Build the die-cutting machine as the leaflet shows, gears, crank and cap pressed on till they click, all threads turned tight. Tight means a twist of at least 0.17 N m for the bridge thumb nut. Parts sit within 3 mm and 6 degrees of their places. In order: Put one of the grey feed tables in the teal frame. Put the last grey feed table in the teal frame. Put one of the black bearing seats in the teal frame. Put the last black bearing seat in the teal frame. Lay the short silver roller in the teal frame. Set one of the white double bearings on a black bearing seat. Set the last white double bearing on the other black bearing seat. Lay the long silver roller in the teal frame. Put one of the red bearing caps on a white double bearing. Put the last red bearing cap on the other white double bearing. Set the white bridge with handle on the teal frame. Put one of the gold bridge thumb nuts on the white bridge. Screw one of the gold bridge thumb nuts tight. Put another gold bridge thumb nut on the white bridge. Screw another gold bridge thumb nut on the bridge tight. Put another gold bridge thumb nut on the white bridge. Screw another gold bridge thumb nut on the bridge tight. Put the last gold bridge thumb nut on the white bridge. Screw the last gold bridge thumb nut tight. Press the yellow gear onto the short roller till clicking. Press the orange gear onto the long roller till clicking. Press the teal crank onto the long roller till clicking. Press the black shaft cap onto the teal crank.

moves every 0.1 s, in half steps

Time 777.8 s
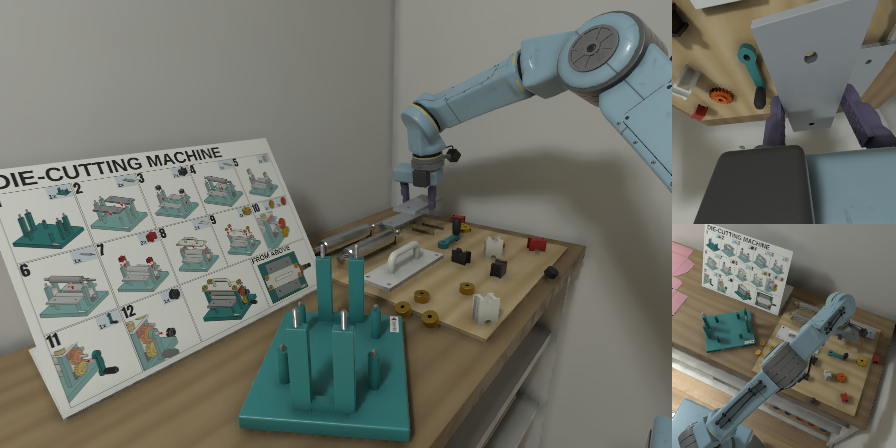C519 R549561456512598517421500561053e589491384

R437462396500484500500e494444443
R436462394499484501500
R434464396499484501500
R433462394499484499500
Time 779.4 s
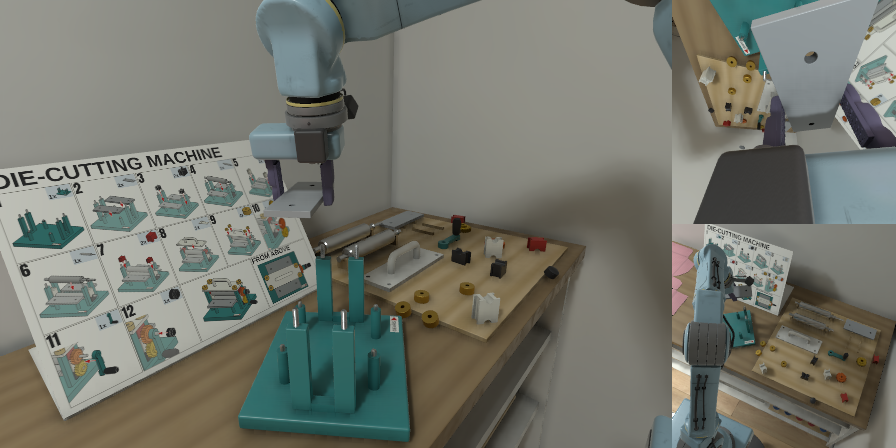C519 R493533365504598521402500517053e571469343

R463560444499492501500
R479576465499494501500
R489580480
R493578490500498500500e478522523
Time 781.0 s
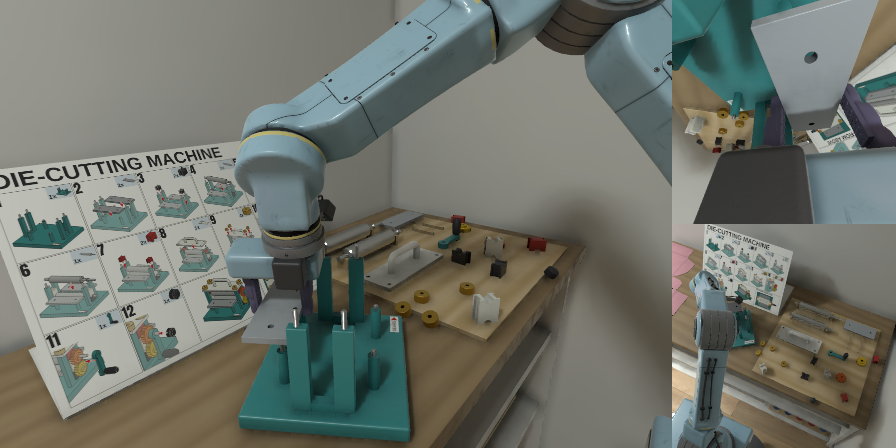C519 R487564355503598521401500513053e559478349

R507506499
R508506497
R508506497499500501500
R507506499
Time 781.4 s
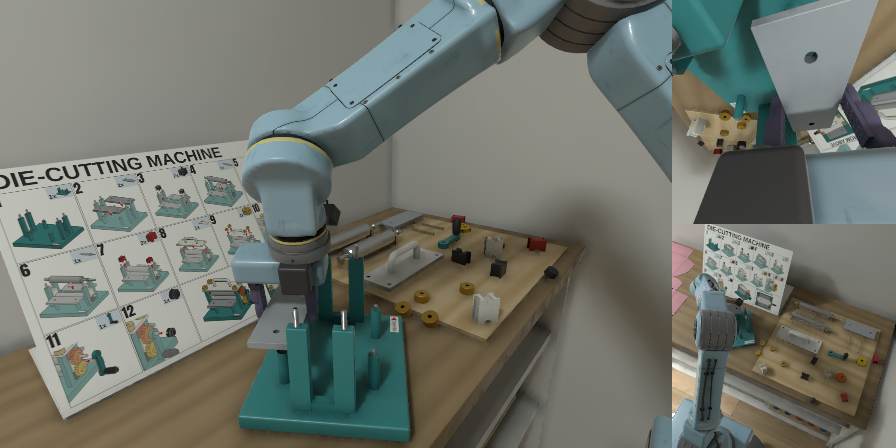C519 R488566354503598521401500513053e559478349

R507506499
R503506497
R503506497
R501506499
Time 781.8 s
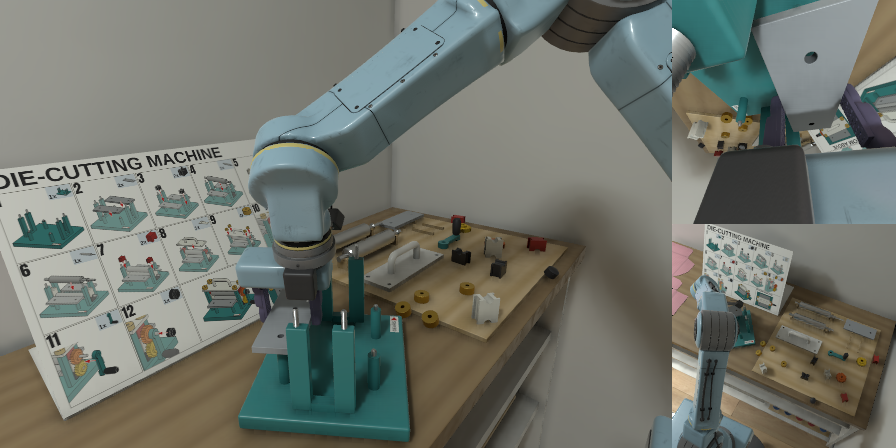C519 R490567354502598521401499513053e560478349

R501506501
R500506500
R500504500
R500504500
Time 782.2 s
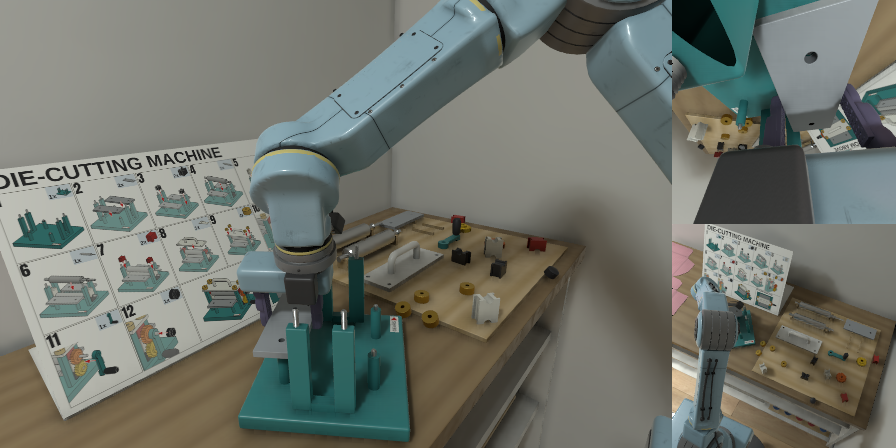C519 R490568354502598521401500513053e559478349

R500504500
R500504500
R500504500
R500506500
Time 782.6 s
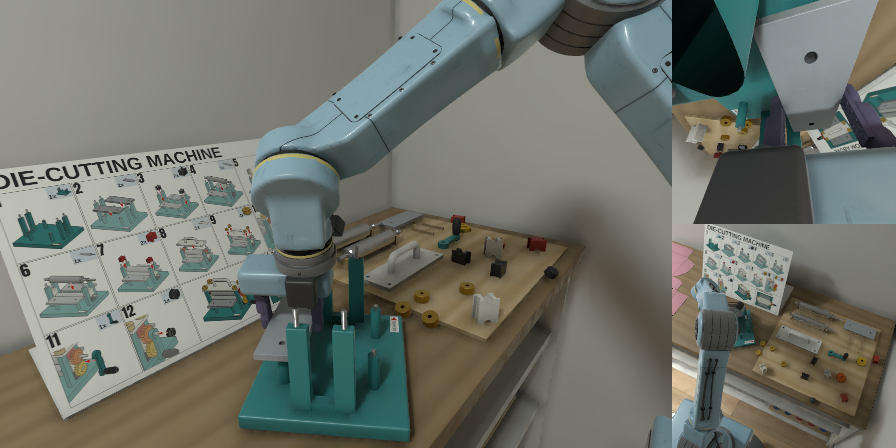C519 R490569354502598521401500513053e559478349

hold
hold
R500502500500500500510
R500502500500500500507
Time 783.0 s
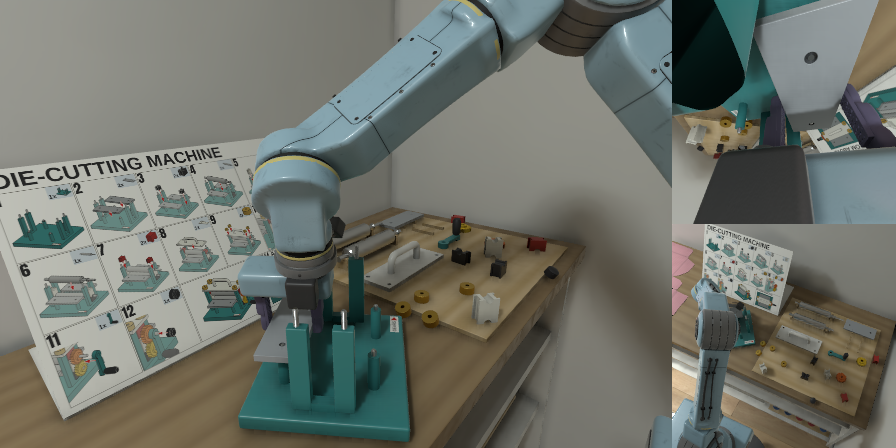C519 R490570354502598521401499513053e559478350

hold
hold
hold
hold
R501482499
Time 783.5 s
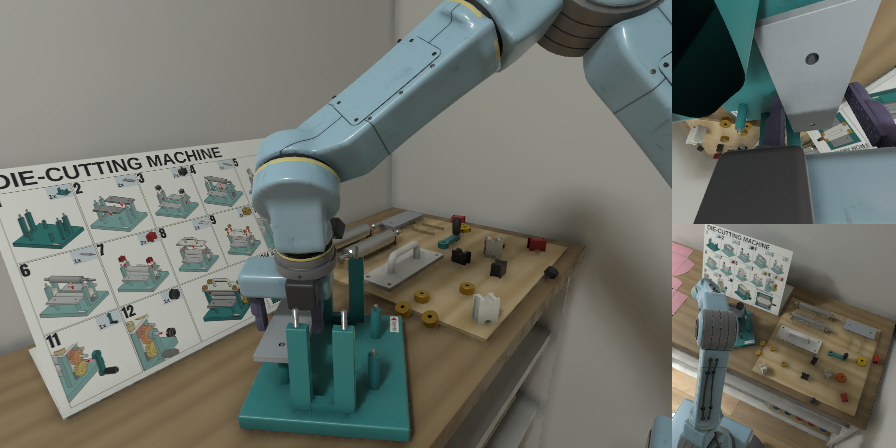C519 R490570354502598521401500513060e559478350

R504460499
R506432503500502500500
R507410515501504499500
R516410538503506497500
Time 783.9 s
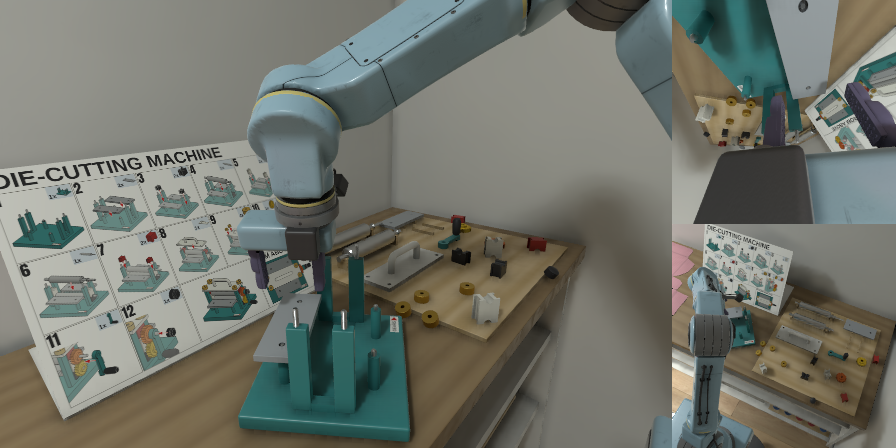C519 R491553356503598521401500514060e565473346

R525426561506508497500
R533456586506512497500
R540484602507514496504e523500525
R546504613508514494500e517508534
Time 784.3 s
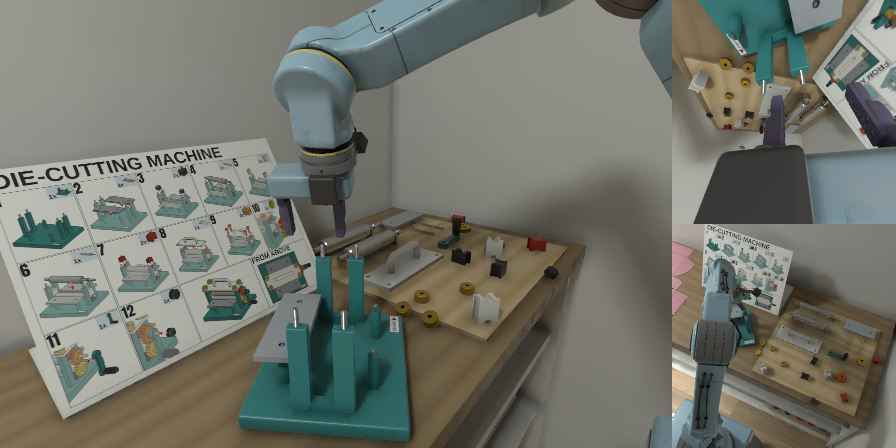C519 R499545376507596526403501524063e571471347

R546514613508514494500e512510534
R546518613510516496500e510514535
R545520611508516497500
R545518611508516497500
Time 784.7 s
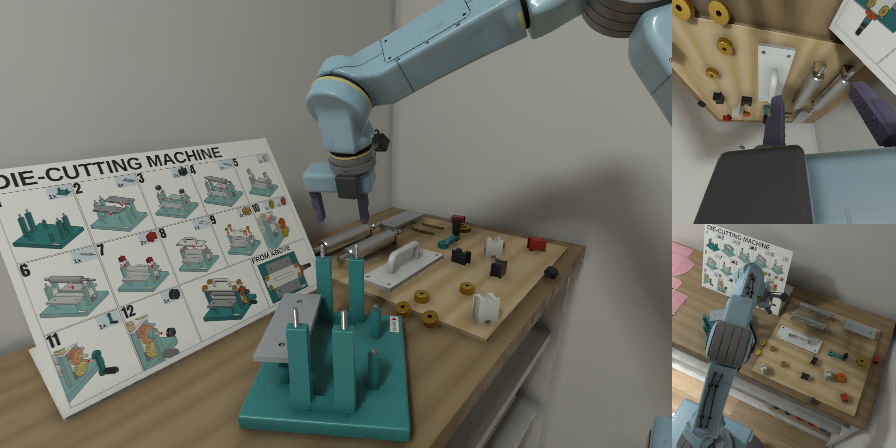C519 R509549401514594530406502535064e573474355

R545516614510514496500
R545518614510514496500
R546520613510516496500
R545518611510516496500
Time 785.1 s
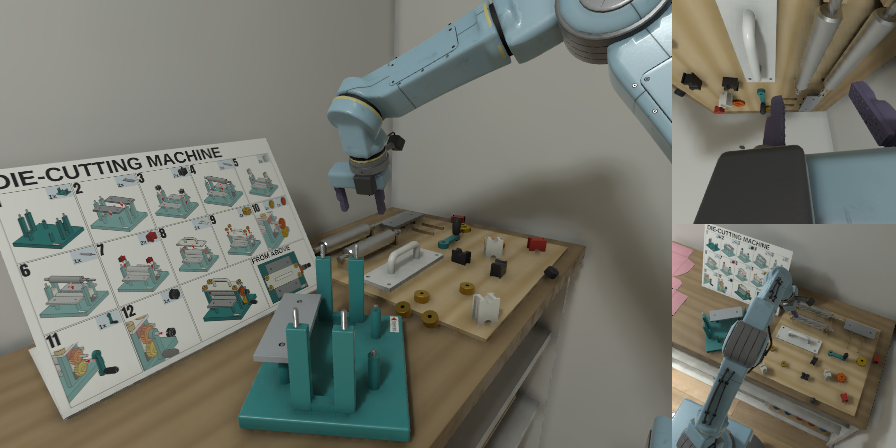C519 R519553426521591535411503546064e573480365

R546518613510514496500
R546518613508514497500
R545518611508514497500e498550557
R545518611510516496500e496558558
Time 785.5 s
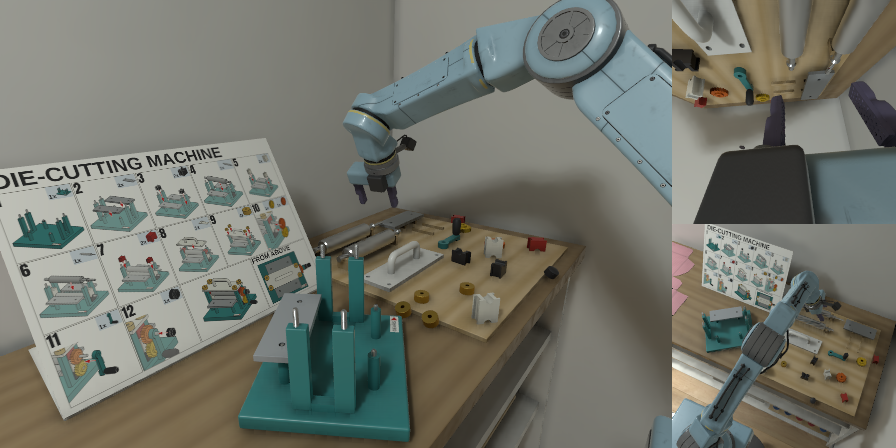C519 R529557451527589538417502556064e572490376

R546518613510516496500
R543520607510514496500
R542524600508512497500
R536532589508512497500
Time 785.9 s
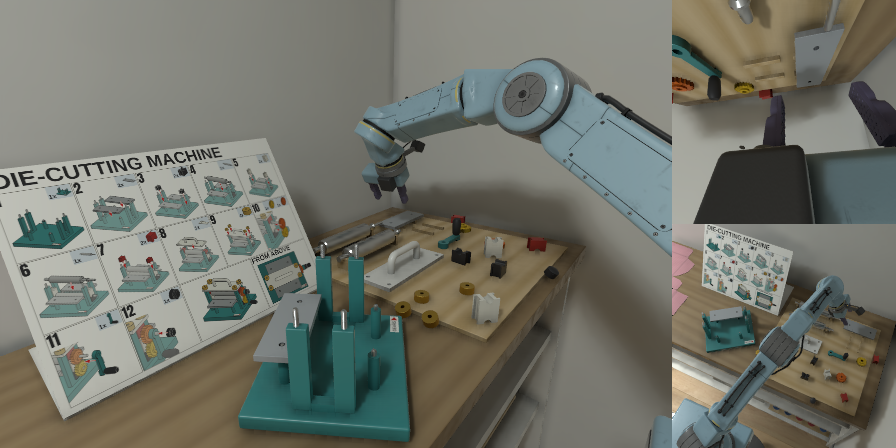C519 R539562474534585540424500565064e570505388

R532540576506510497500
R519546549504504499500
R510544524503502500500
R504526510
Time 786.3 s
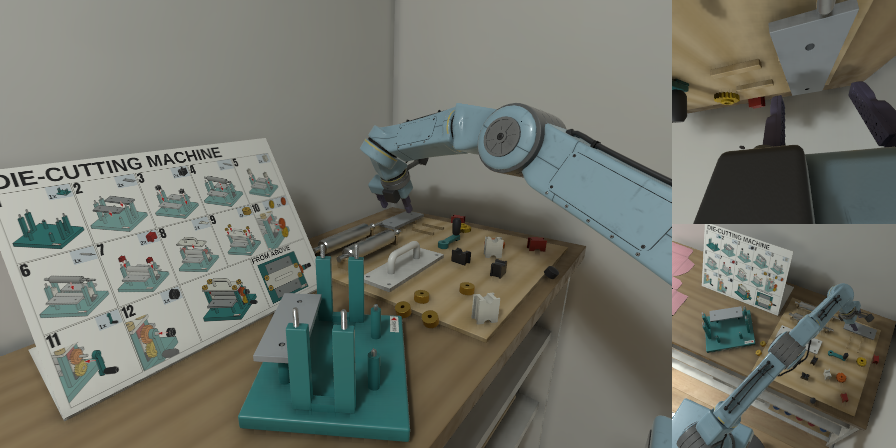C519 R543571484537584540427499568064e568519395

hold
hold
R499500499
hold
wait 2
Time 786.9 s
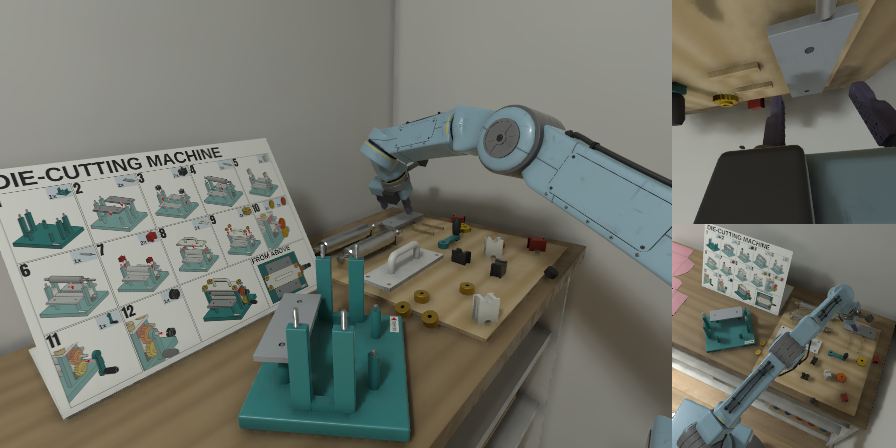C519 R543572484536584540427499568064e568520395

R506516506499500499500
R511532514
R514536517
R513528513
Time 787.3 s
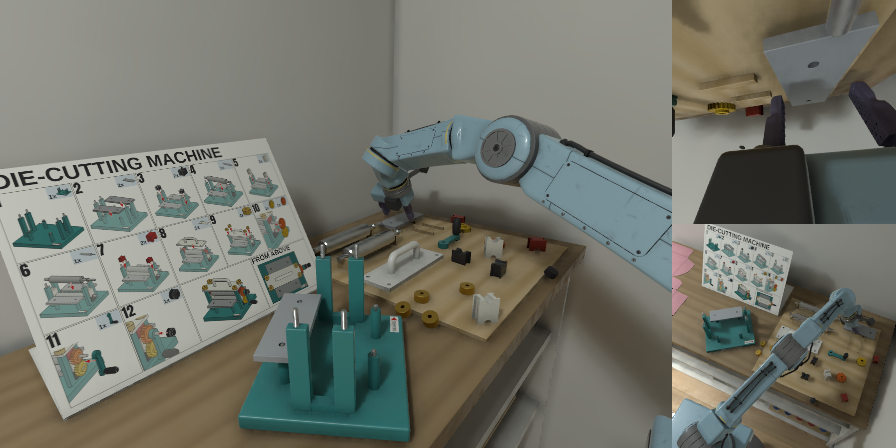C519 R545577486537584540427500568064e568524397

R509522511
R504516510
R503510506
R500502503
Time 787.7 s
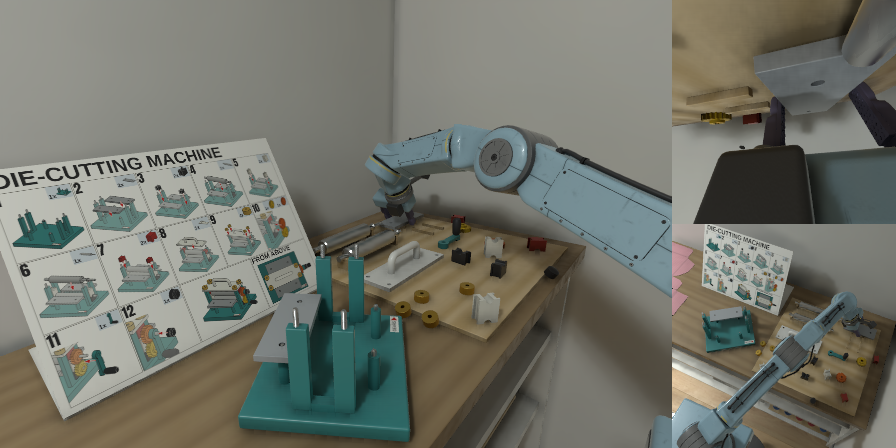C519 R546581488537584540427500568064e568527398

hold
R499500499500500500484
hold
hold
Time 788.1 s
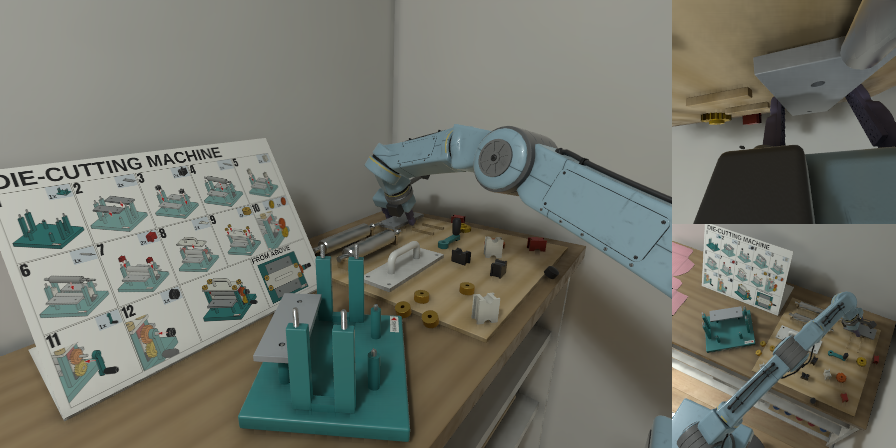C519 R546581488537584540427500568055e568527398

hold
hold
hold
R500500500500500500493
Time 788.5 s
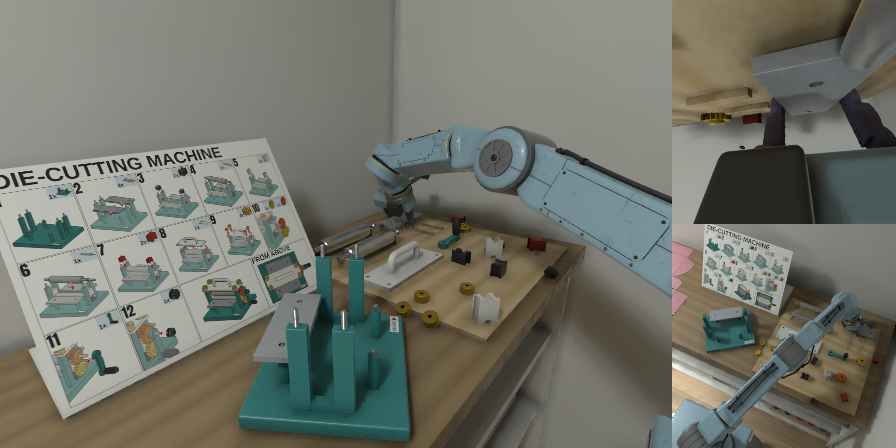C519 R546581488537584540427500568053e568527398

R500500500500500500504
hold
hold
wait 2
R500472497
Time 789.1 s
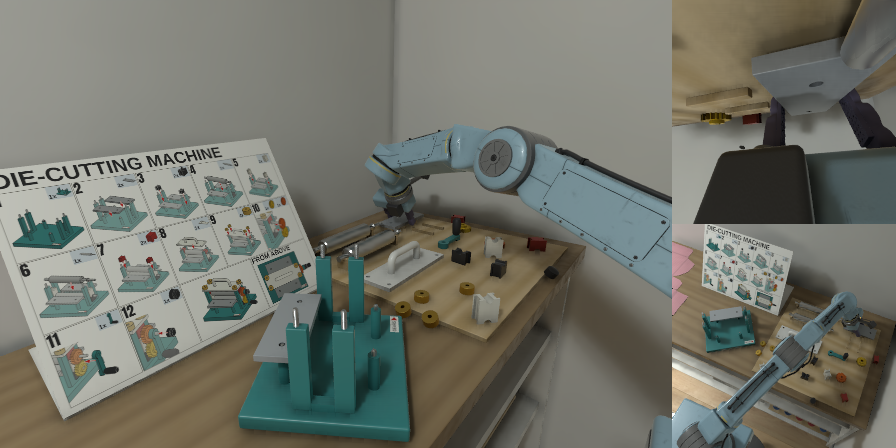C519 R546581488537584540427500568053e568527398

R497442492
R493420468500496500500
R487420442500492500500e524396462
R482428424500490500500
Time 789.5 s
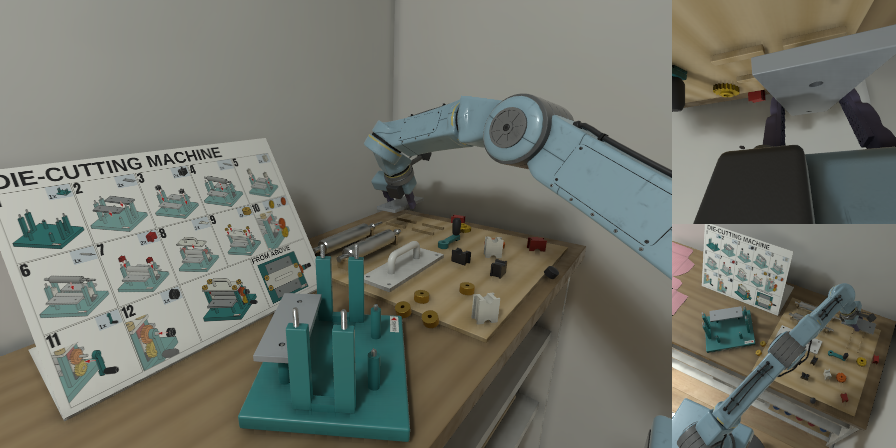C519 R544565481536584541425500566053e571513393

R481450417500490500500
R478464408500488500500
R477464393499486501500
R475466383499486501500
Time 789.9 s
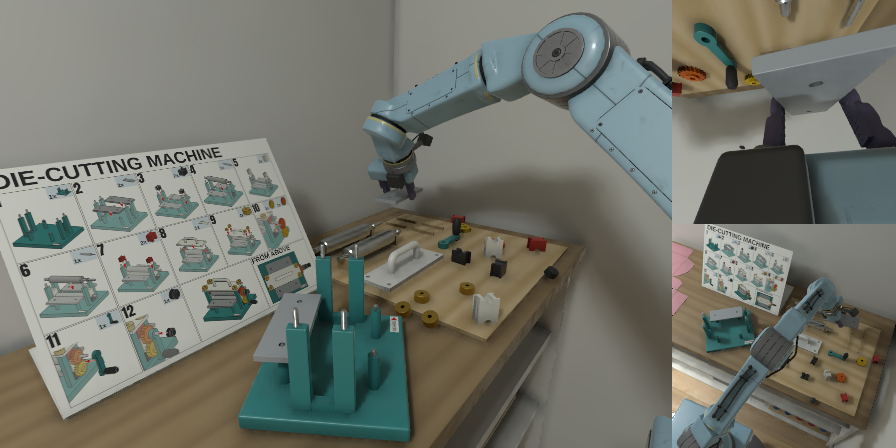C519 R540556461532584545419500558053e576491379

R472466380500486500500
R472468380499484499500e519434426
R471468379497484500500e521442428
R472466377499486501500e518448425
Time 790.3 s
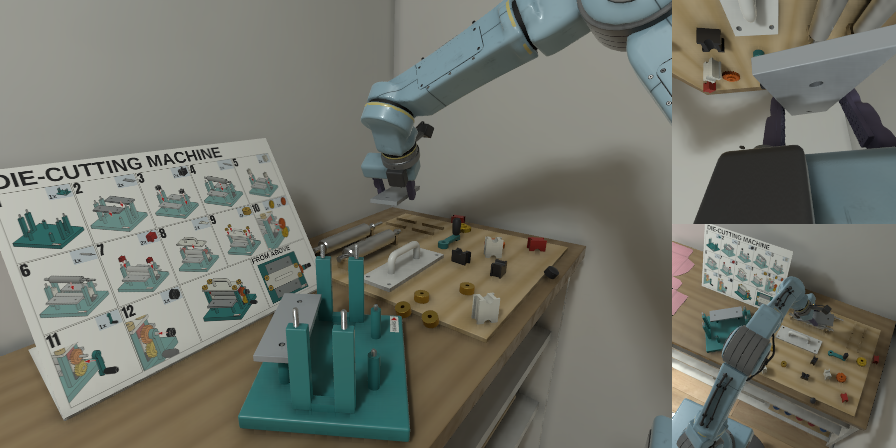C519 R535550437527584548413500549053e580476362

R471466379500486500500
R471468381499484499500
R471468381497484500500
R472466380499486501500
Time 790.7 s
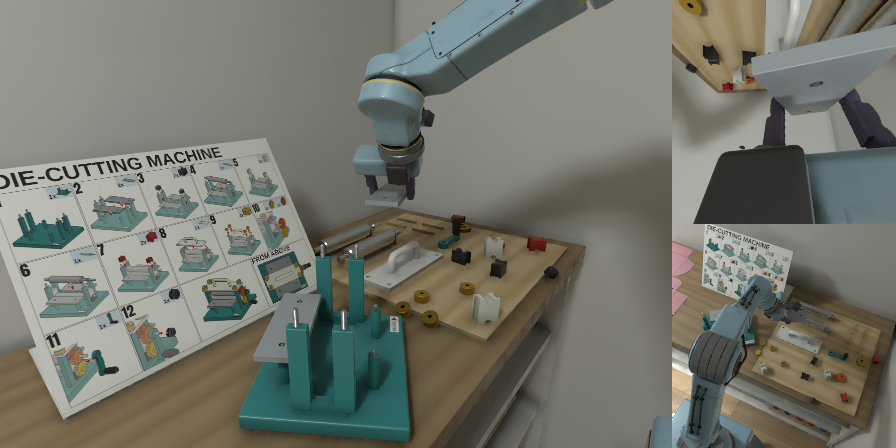C519 R528541407520584551407500537053e583466345

R471466379500486500500
R471466379500484500500
R471466381499484499500
R472470380499484499500
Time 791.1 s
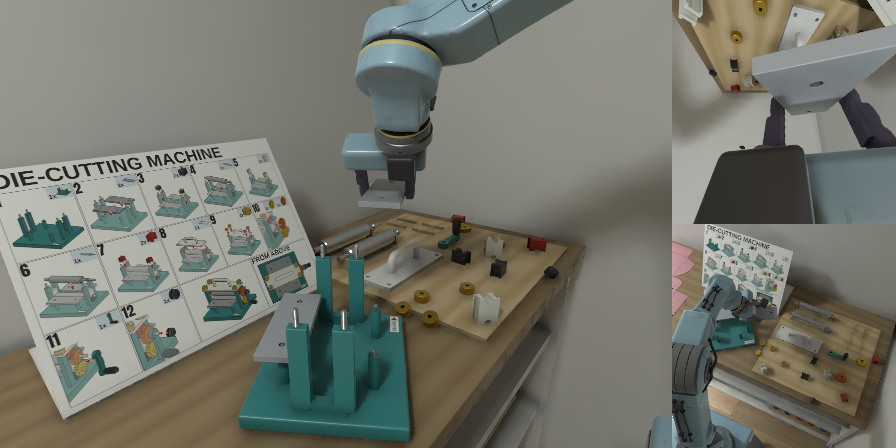C519 R522534380514584553403500525053e587461329

R471486384499486501500
R474506393499488501500
R478538414500488500500
R484566439500492500500
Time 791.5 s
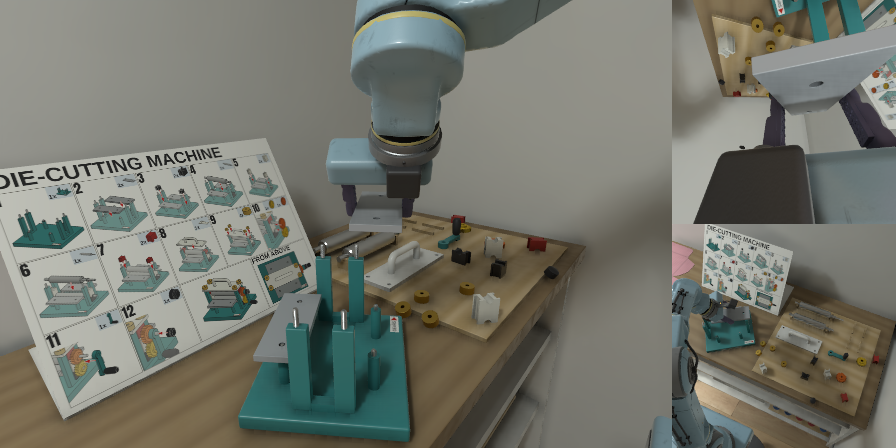C519 R517536357508584554401500515053e587460323

R490578462497496500500
R494580477497496500500e459514536
R497578489e459518539
R499574496
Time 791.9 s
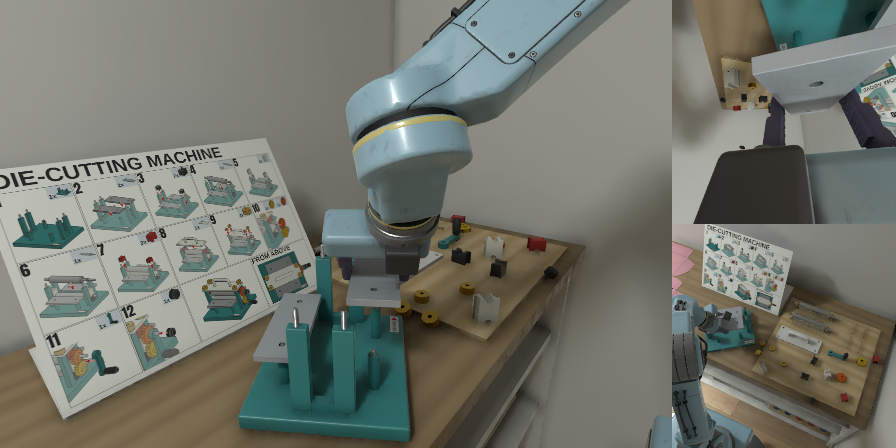C519 R516553351507584554401500513053e578463329

R500566497
R501548499
R500524500
hold
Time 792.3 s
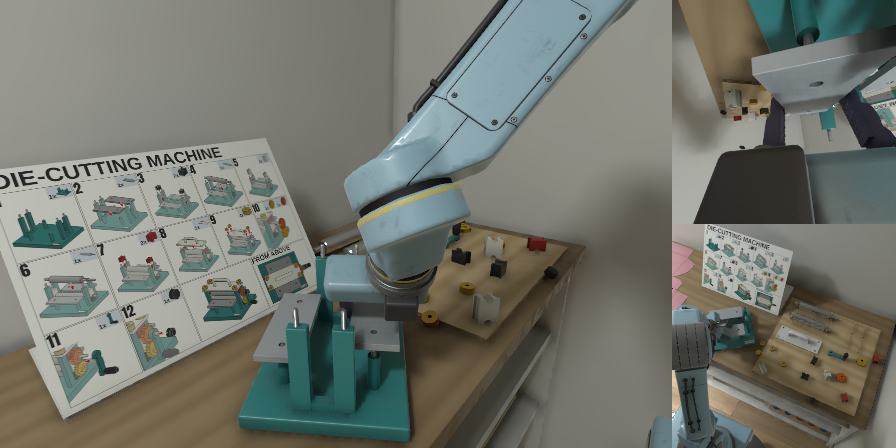C519 R516564351507584554401500513053e572466334

hold
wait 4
R500502500
R500506500
R500508500
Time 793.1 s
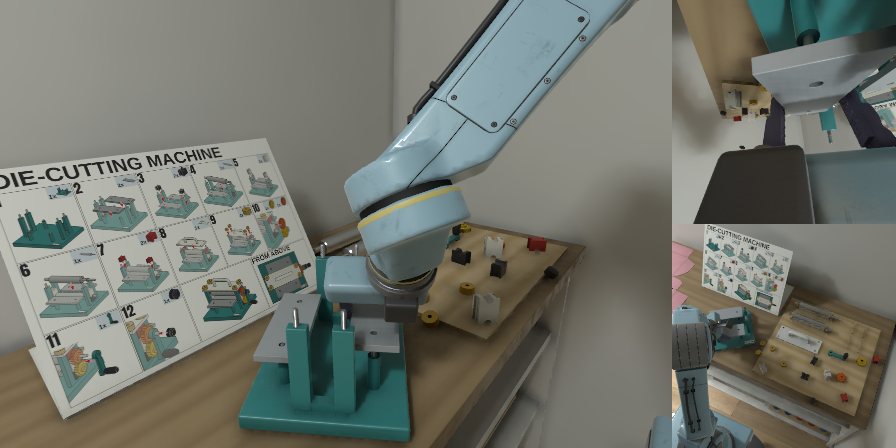C519 R516564351507584554401500513053e572466334

R500508500501500499500
R500510500
R499510501
R500506500
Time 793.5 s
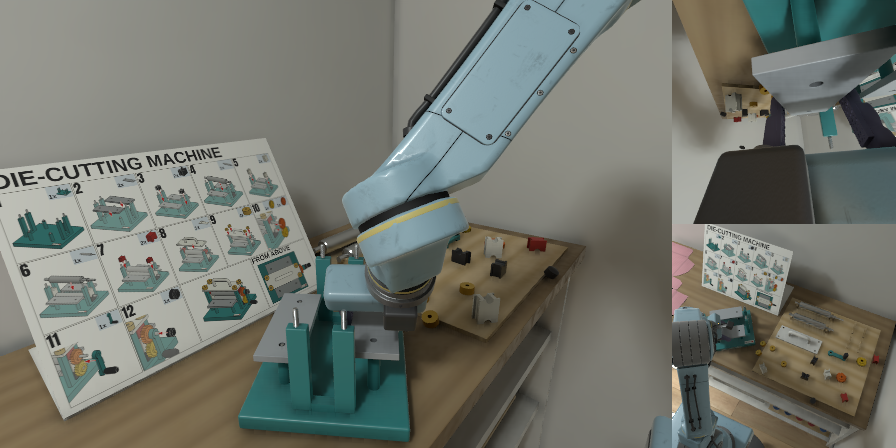C519 R515566351507584554401500513053e570467335

R500504500
R500506500
R500506500
R500504500
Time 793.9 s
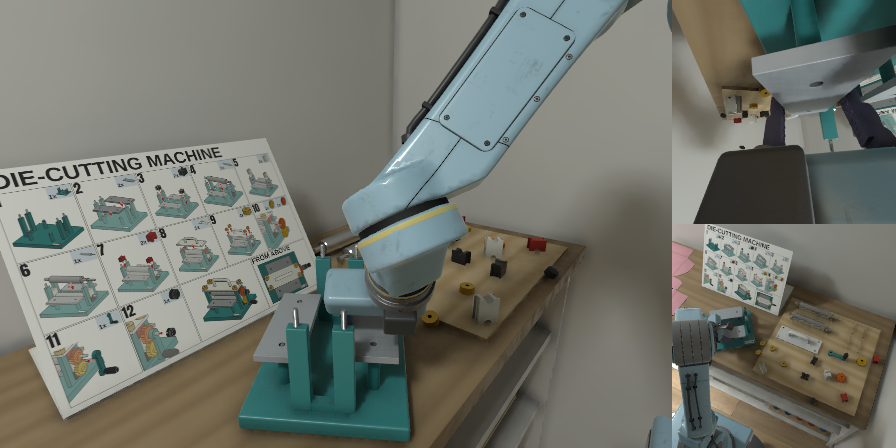C519 R516568351507584554401500513053e569468335

R500504500
R500504500
R500504500
R500504500
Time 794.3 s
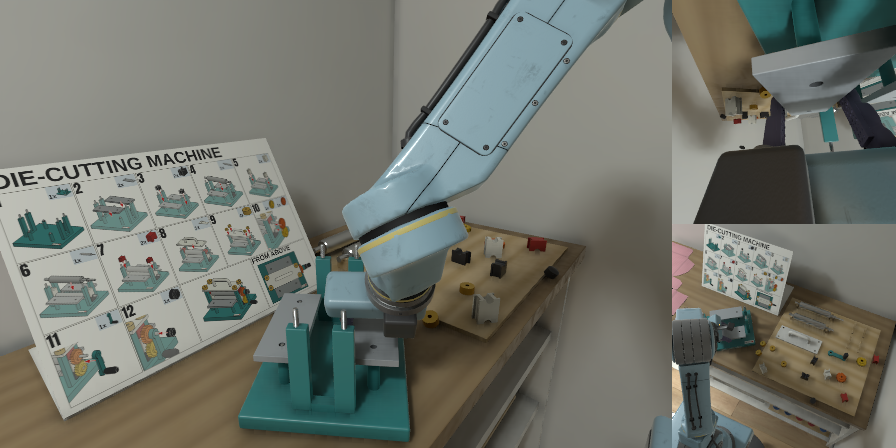C519 R516569351507584554401500513053e568468336

R500504500
R501504499
hold
hold
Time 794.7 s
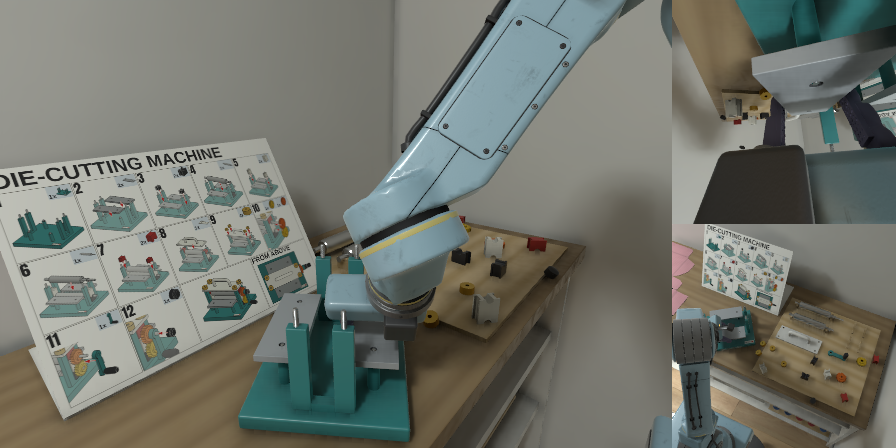C519 R516569351507584554401500513053e568468336

R500502500
hold
R500500500
hold
hold
hold
R500500500500500500510
R500500500500500500507
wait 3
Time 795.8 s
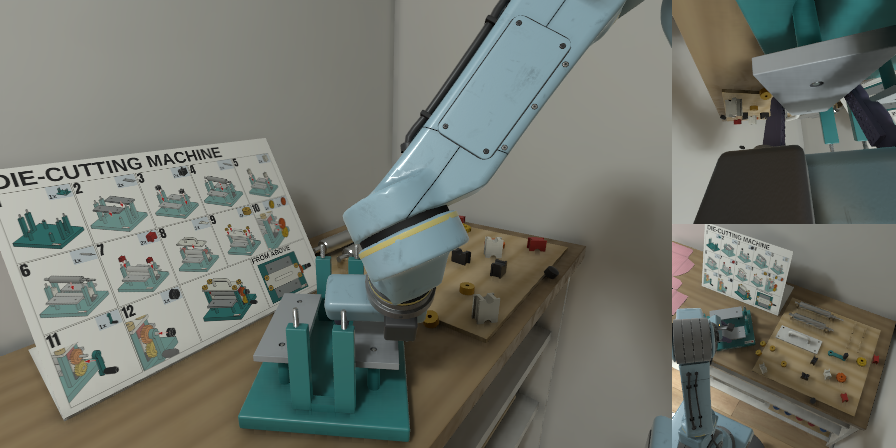C519 R516569351507584554401500513060e568468336

hold
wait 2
R501486496
R506470494
R518462507497504503500
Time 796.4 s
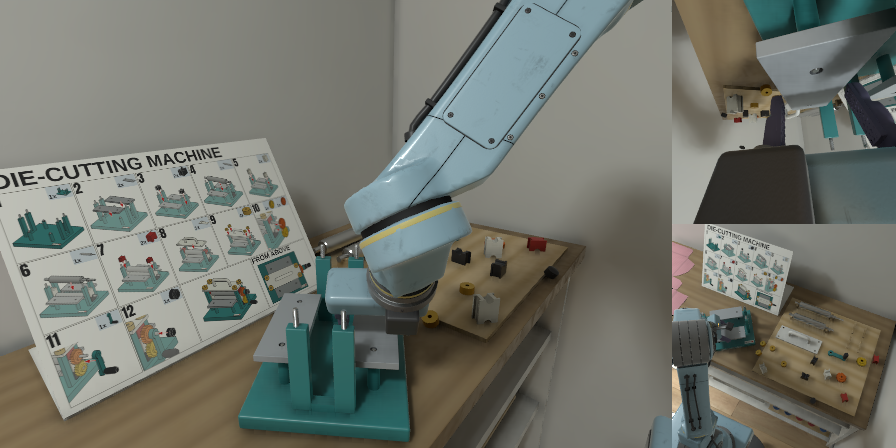C519 R516566351507584554401500513060e570467334

R534464528490510504500
R558476555485516507500
R576490574480520509469
R584498586479524510500
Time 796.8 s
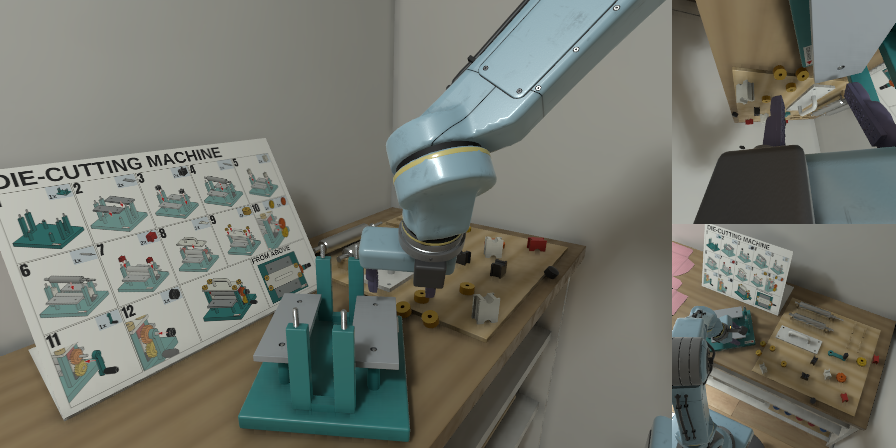C519 R528561362508589544403497524057e585462331

R584502588479524510500
R584504588479522510500
R586504587479522510500
R586504587477524509500
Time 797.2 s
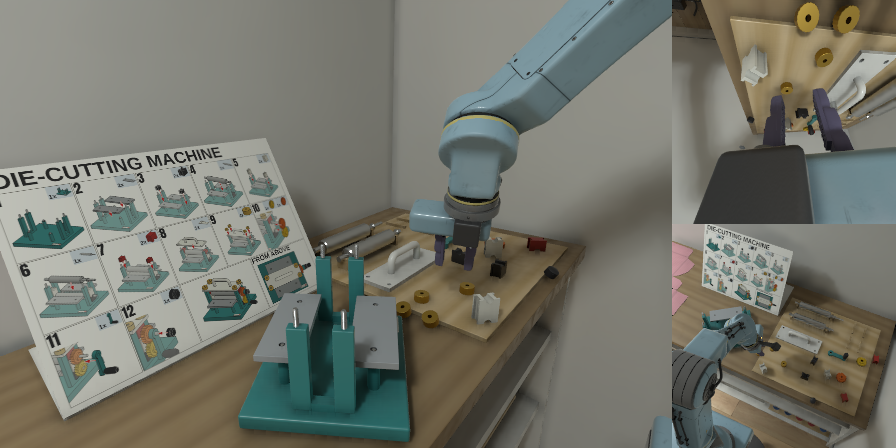C519 R547561381507596527409495541029e595460332

R584504588477524509500
R583506587479522510500
R581508583479522510500e541518560
R573510577480520509500e543522565
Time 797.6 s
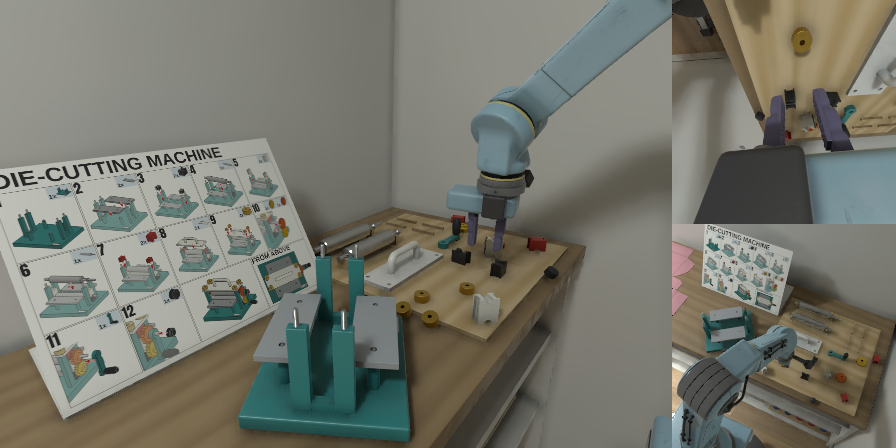C519 R565563400503599509418497557029e603463344

R564516569485516507500
R544524546490512504500
R524528524494506503500
R510518510
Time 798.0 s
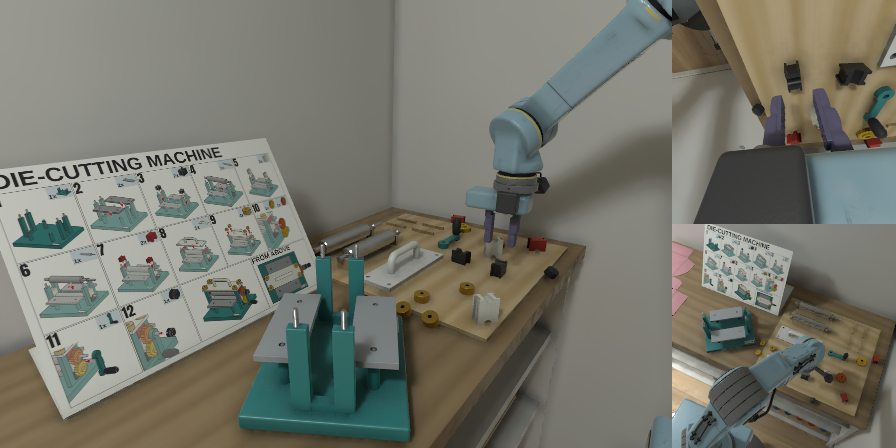C519 R575567411499600500423499564029e608468355

R503504503500502500500
hold
hold
hold
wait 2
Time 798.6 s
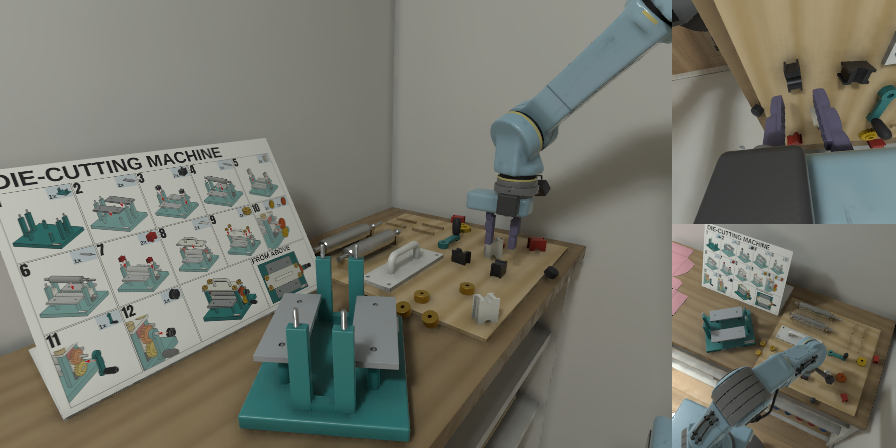C519 R575568412499600500424499565029e608468355

R500520500
R501538501
R500540503
R499534501
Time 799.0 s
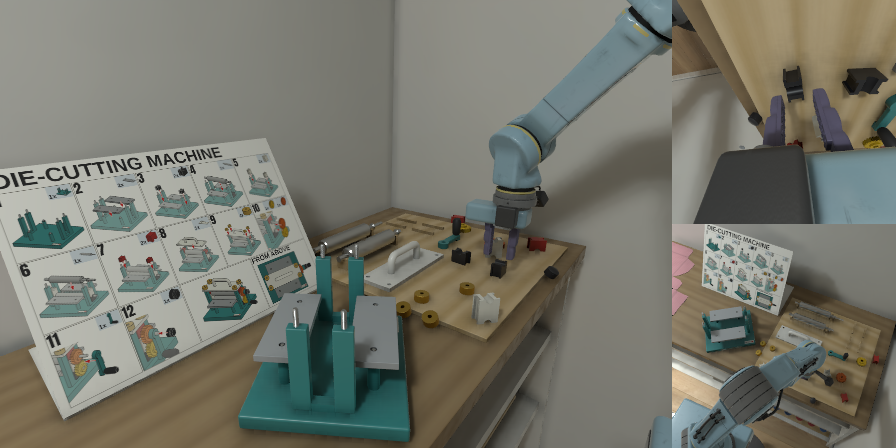C519 R575574412500600500424500565029e608470359

R499528501
R497518503
R497508500500498500500
hold
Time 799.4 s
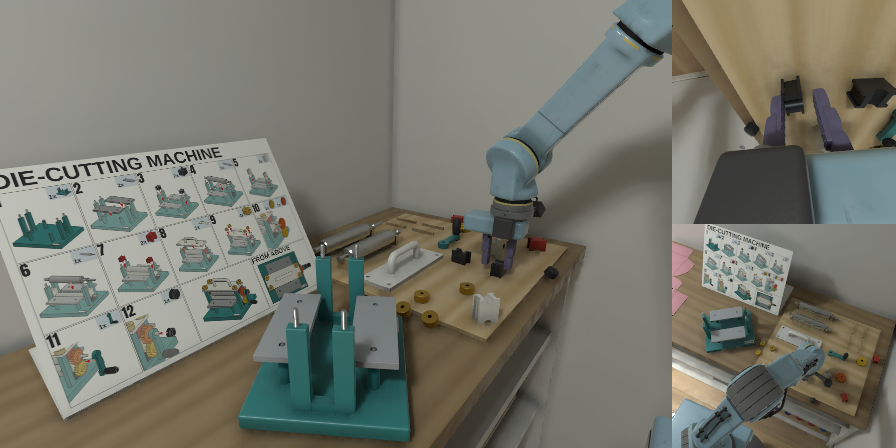C519 R575578412500600500424500565029e608472362

R500500500
R501500501500500500485
hold
R500500500
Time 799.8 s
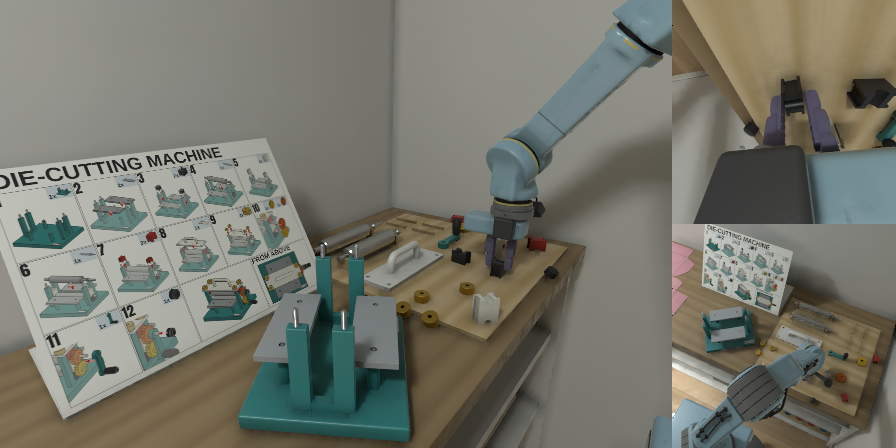C519 R575579412500600500424500564019e608472362

hold
hold
hold
R500500500500500500494
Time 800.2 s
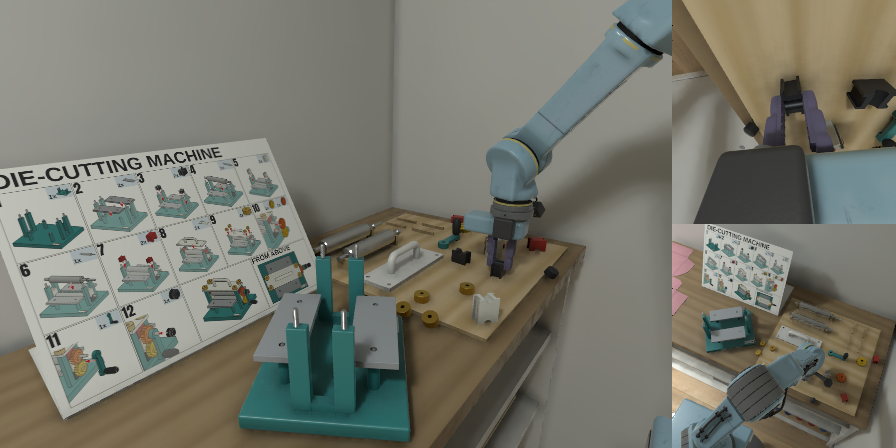C519 R575579412500600500424500564019e608472362

hold
hold
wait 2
R496480496500502500500
R487460487500506500500
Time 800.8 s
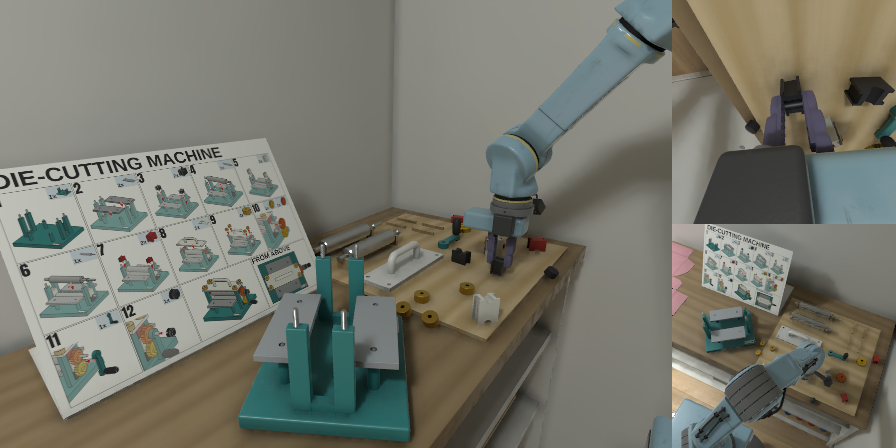C519 R574576412500600500424500565018e608471361

R464450465500512500500
R443450444500518500500
R429454430500524500500
R423456424500528500500
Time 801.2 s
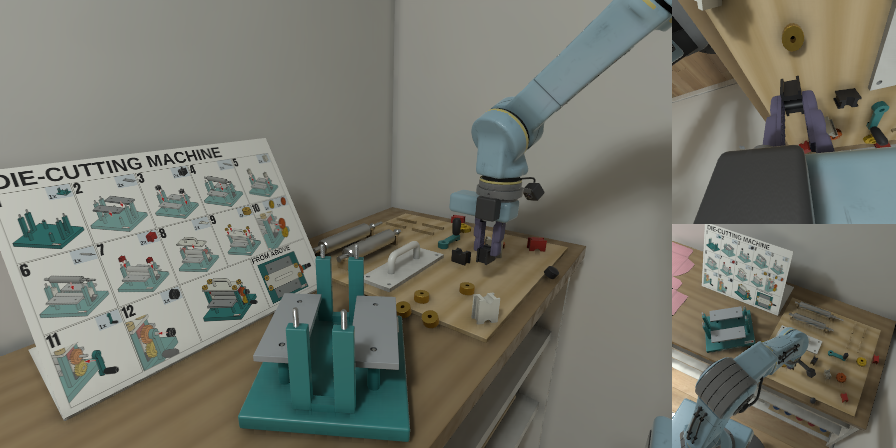C519 R561565399499600500435499576019e603465349

R419458420499528499500
R420460419497528500500
R420460419499528501500
R419460420500528500500
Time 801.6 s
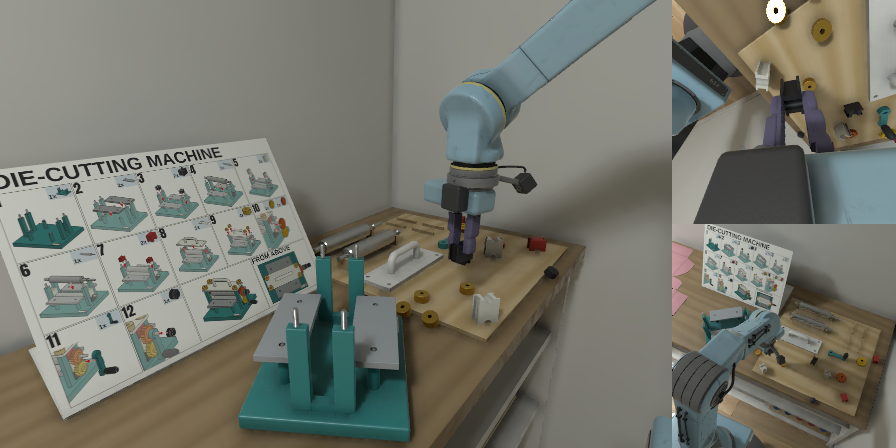C519 R544556380499600500453500588019e597461337

R417460419500528500500
R420460421500528500500
R420460421499528501500
R417460419499526501500
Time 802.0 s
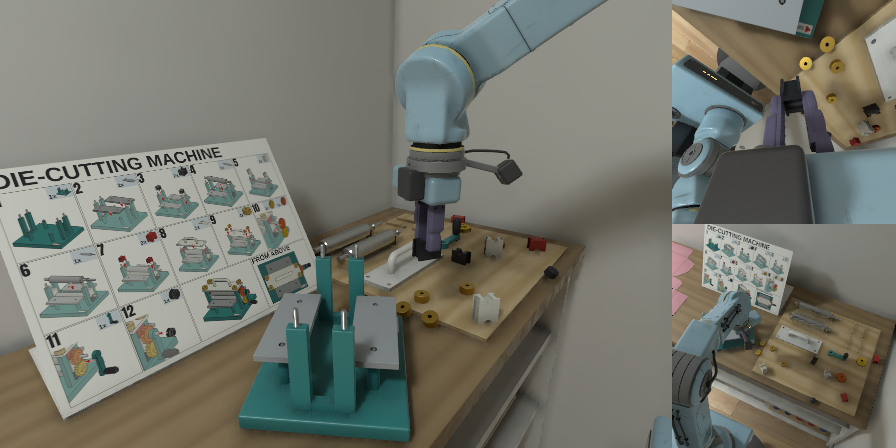C519 R526547362499600500473500596019e592460330

R419460420500528500500
R419460420500528500500
R417462421497528500500
R420466421497528500500e456512513
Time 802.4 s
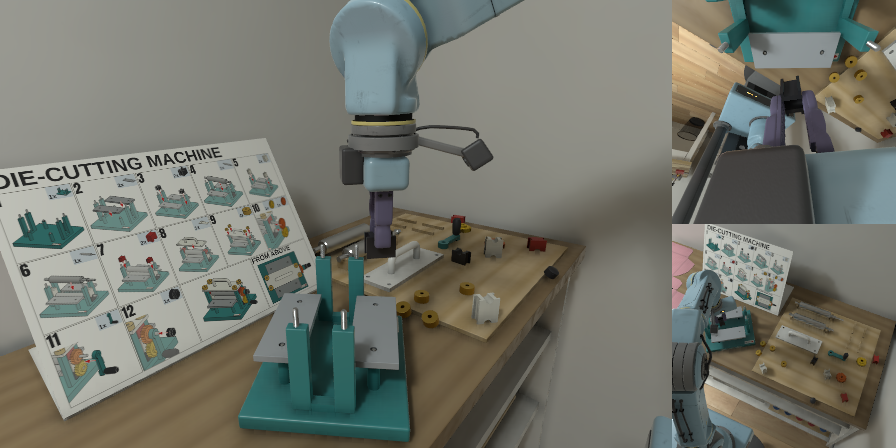C519 R508538344499600500495500600019e585461329

R423478424500526500500e452514515
R430492431500524500500
R444518445500518500500
R463542464499512501500
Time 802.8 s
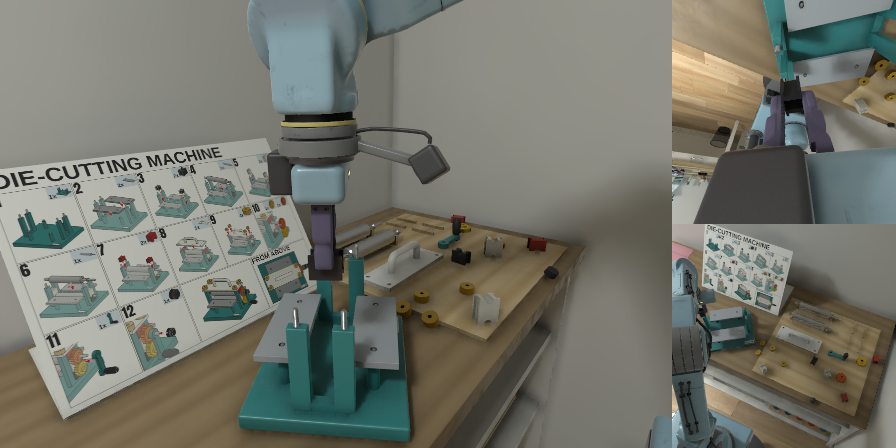C519 R494539331500600500510500599019e574465331

R481552482499506501500
R494550494
R500530500
hold
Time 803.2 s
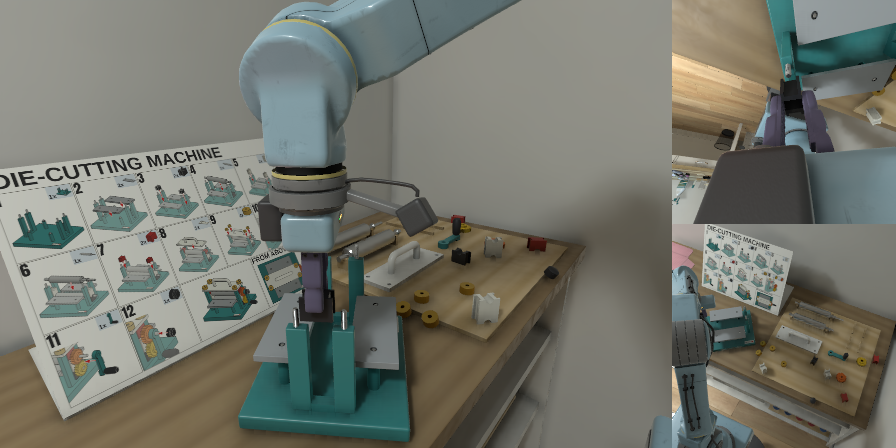C519 R493547329499600499512501599019e569467333

hold
hold
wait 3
R500502500
R501506499
